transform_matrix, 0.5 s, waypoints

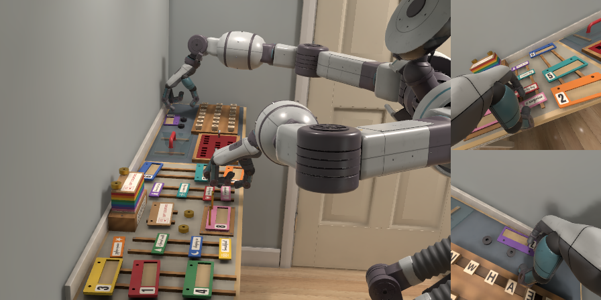R 872 -670 49, -25 13 -96, 97 4 -24, 37, tips 21 18 142, 23 98 144, 9 54 93. L 656 45 31, 1 -14 -99, -100 -7 0, 16, tips 24 -33 133, 26 -84 135, 8 -54 93. Base. Camera 616 1489 681, 3 -94 -35, -100 -5 4
right matrix: -0.003 0.969 -0.247 0.872 0.990 0.037 0.135 -0.670 0.140 -0.244 -0.960 0.049; gripper: 0.037; thumb: 0.021 0.018 0.142; index: 0.023 0.098 0.144; middle: 0.009 0.054 0.093
left matrix: 0.068 -0.998 0.014 0.656 -0.988 -0.069 -0.138 0.045 0.138 -0.004 -0.990 0.031; gripper: 0.016; thumb: 0.024 -0.033 0.133; index: 0.026 -0.084 0.135; middle: 0.008 -0.054 0.093
base: 0.000 0.000 0.000

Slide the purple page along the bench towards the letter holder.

right matrix: -0.003 0.969 -0.247 0.872 0.990 0.038 0.137 -0.667 0.143 -0.244 -0.959 0.048; gripper: 0.038; thumb: 0.022 0.017 0.145; index: 0.022 0.099 0.146
left matrix: 0.059 -0.998 0.011 0.657 -0.989 -0.060 -0.137 0.045 0.138 -0.003 -0.990 0.031; index: 0.025 -0.083 0.135; middle: 0.008 -0.055 0.093
